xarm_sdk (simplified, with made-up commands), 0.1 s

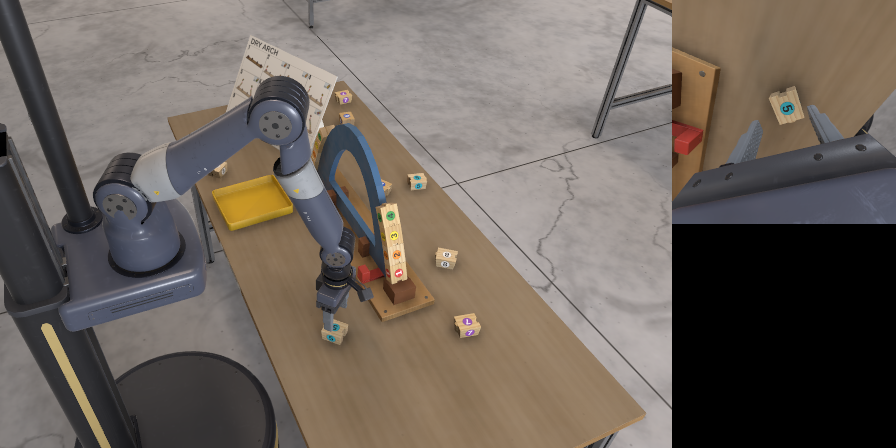R 430 -184 73, 0 2 -100, -75 -66 -1, 66. Base. Camera 73 -1019 1170, 29 69 -67, 92 -39 1
arm.set_servo_cartesian([429.6, -183.9, 72.8, -179.4, 0.9, -48.4])
arm.set_gripper_position(511)
base.move(0.0, 0.0, 0.0)

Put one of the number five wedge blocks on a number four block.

arm.set_servo_cartesian([424.8, -185.8, 65.9, -180.0, 0.2, -47.5])
base.move(-0.1, -0.2, 0.0)
